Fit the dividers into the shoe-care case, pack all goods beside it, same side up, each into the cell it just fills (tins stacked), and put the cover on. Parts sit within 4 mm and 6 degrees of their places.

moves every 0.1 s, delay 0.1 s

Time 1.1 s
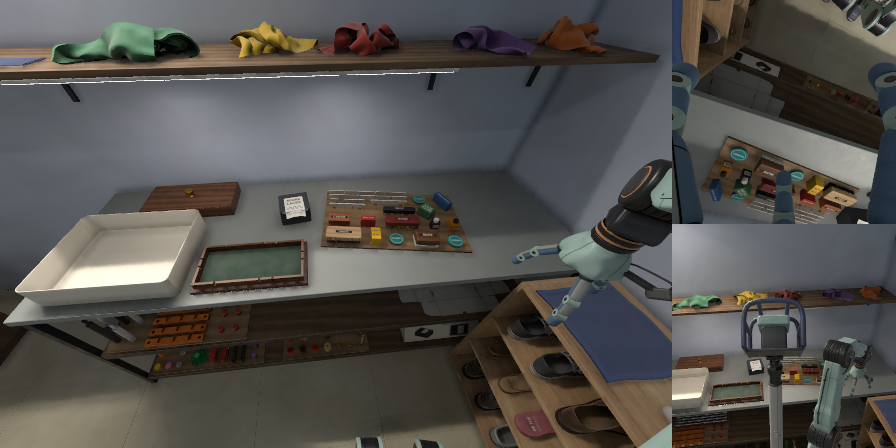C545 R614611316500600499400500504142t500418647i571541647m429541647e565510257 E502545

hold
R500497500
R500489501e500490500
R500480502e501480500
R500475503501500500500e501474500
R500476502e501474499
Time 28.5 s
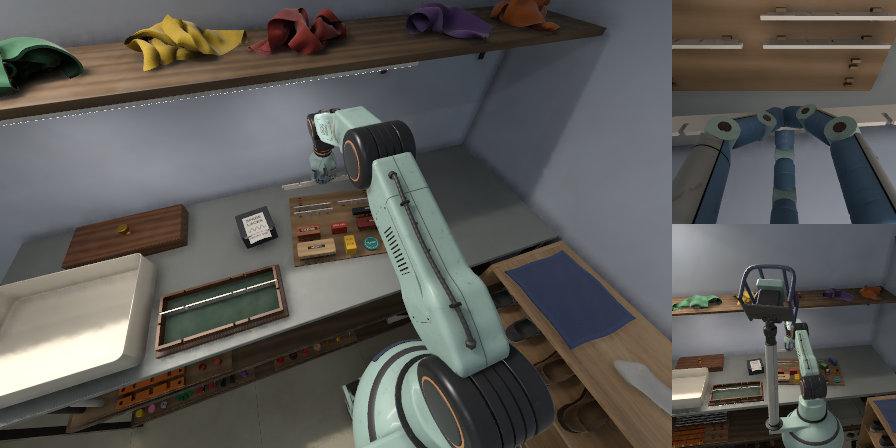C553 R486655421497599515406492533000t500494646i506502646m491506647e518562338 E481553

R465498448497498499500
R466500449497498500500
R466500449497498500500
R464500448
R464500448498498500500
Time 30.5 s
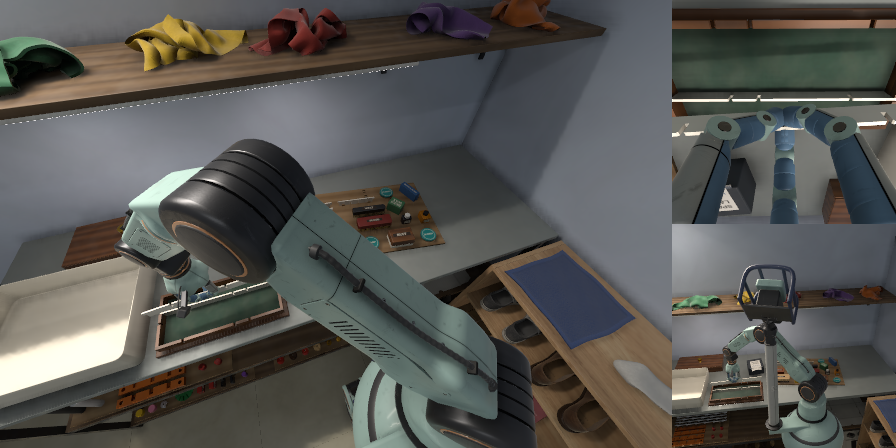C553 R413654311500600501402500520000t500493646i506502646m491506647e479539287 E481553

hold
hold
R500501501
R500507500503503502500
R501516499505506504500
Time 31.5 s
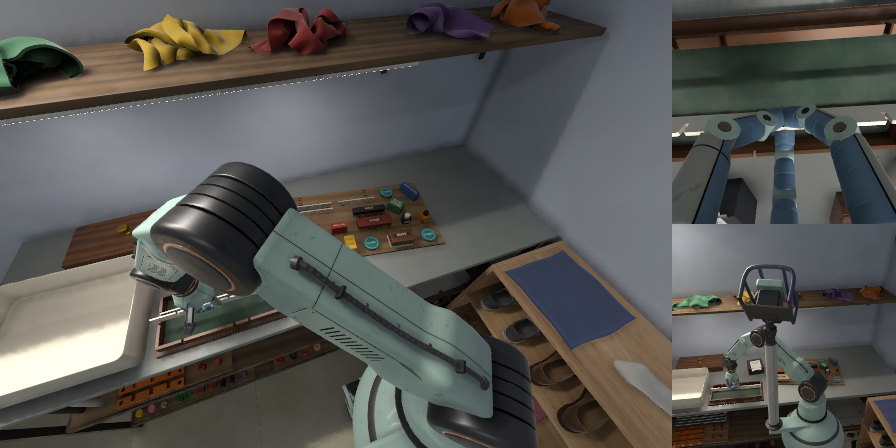C553 R412669309497600505404496526000t500494646i506502646m491506647e475545286 E482553

hold
hold
hold
hold
R499500500500500499500
R498501500
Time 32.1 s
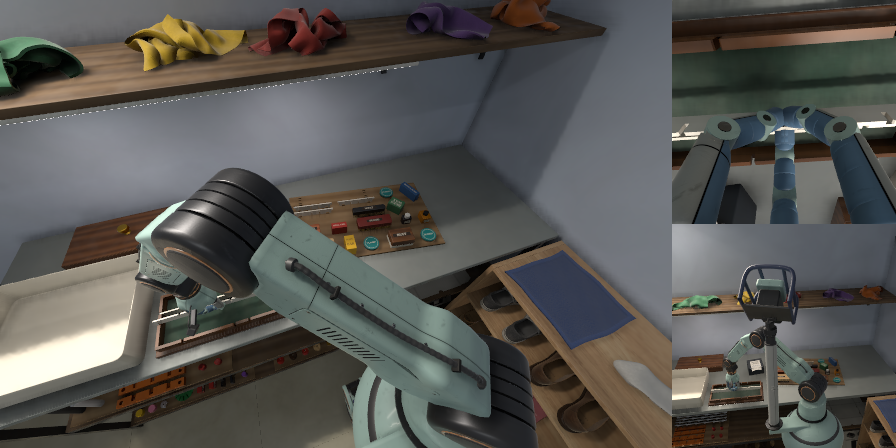C553 R412671309497600505404496526000t500493646i506502646m491506647e473547287 E482553

R499503500
R500504500
R501505500
R500505500
R500504500
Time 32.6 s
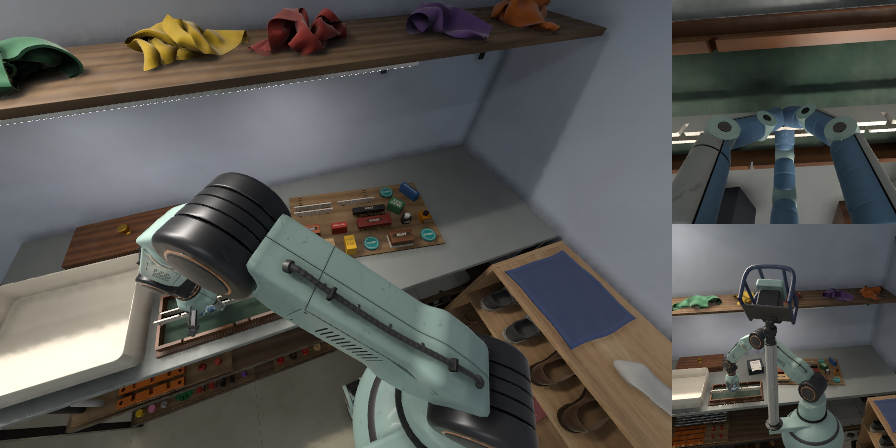C553 R412673309498600505404496526000t500494646i506502646m491506647e472549287 E481553

R500504500
R500503500
R500502500
R499502500
R499503500
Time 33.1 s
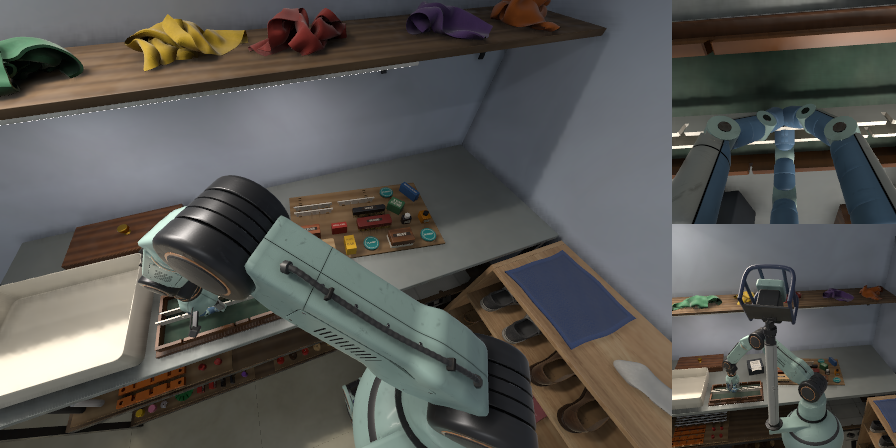C553 R412675309498600505404496526000t500493646i506502646m491506647e472550287 E482553

R500503500
R500503501
R500504500
R500504499
R500504499
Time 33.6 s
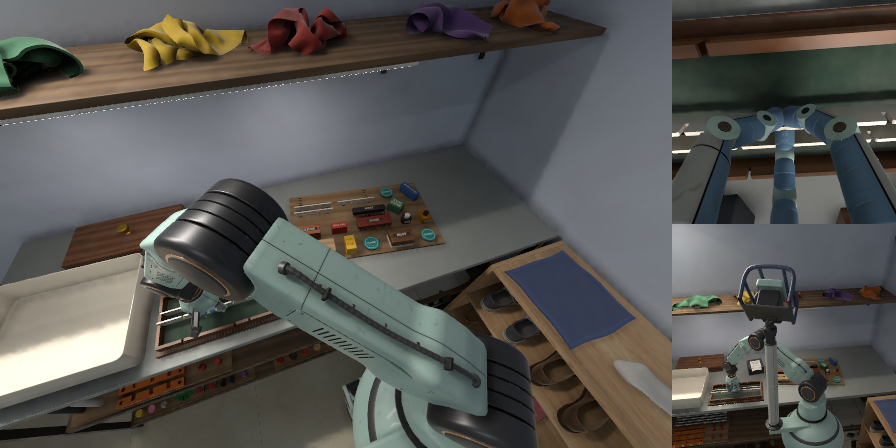C553 R411677309498600505404496526000t500494646i506502646m491506647e471551287 E481553

R501505500
R501505500
R500504500
hold
hold
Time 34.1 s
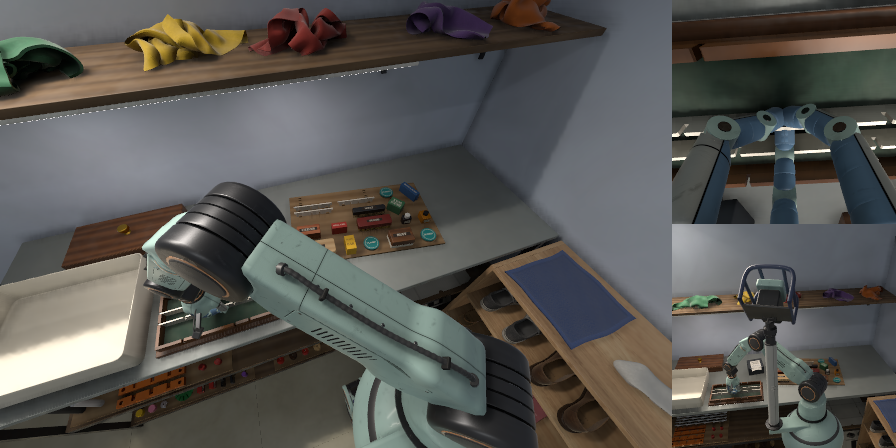C553 R412679309498600505404496526000t500494646i506502645m491506647e470553288 E481553

R500502500t500514491i481490486m520487485
Rt500505497i493496496m507495496
Rt500499500i501500500m499500500
Rt500497500i503502500m498502500
Rt500496500i504503500m496502500
R500500500t500495500i505504500m496502499
hold
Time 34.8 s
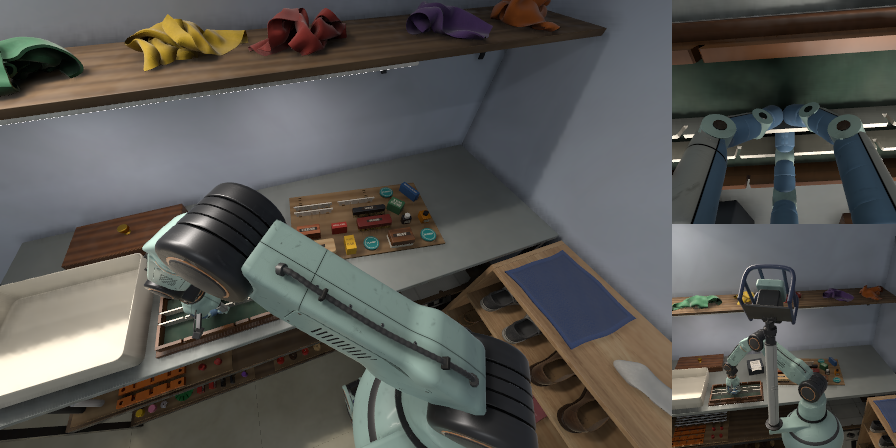C553 R412679309498600505404496526006t500490646i509503646m488508647e470553288 E481553

Rt500497501i503503501m499500500
R500498500t500495501i504503501m498501501
R500490500m498501500
R500479501t500497500i503502500
R502462503500501500500m499500500
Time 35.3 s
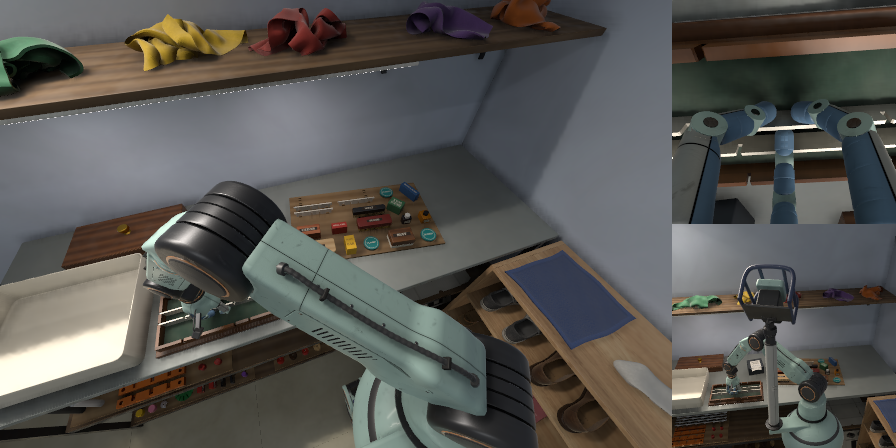C553 R412677309498600505404496526019t500483647i515508647m485509647e471552287 E482553

R506452509500503500500
R516462526500508500500
R525479543499514500500i499500500m501500500
R530493552498517500500
R531499552499517500500
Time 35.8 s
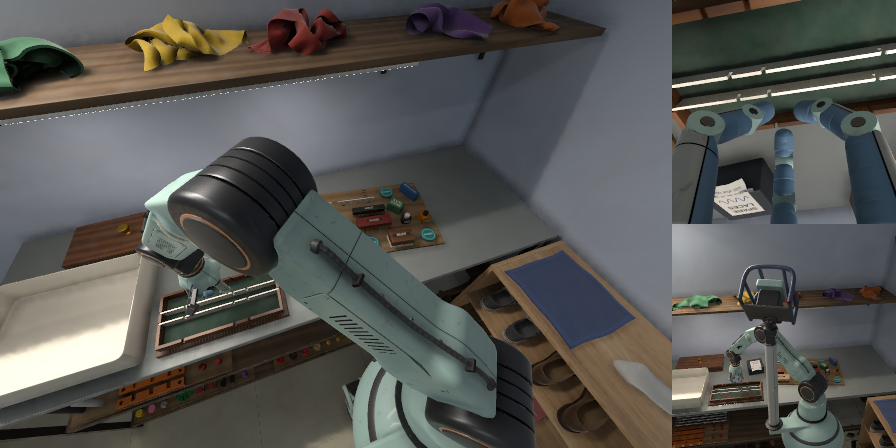C553 R418659320497600505408496538021t500482647i516509646m484509647e481540291 E481553

R532501553499517500500
R532501554499518500500
R532501554499518500500
R531500553499517500500
R532501553499518500500
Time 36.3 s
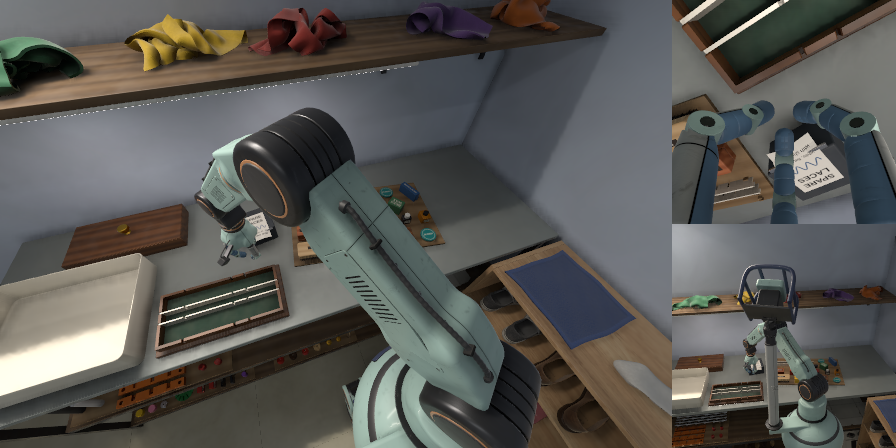C553 R435659349498600503425497566020t500482647i515509646m485509647e490541306 E481553

R531501553500518500500
R532501553500517499500
R532501553499517499500
R530501552499517500500
R530501552500517500500
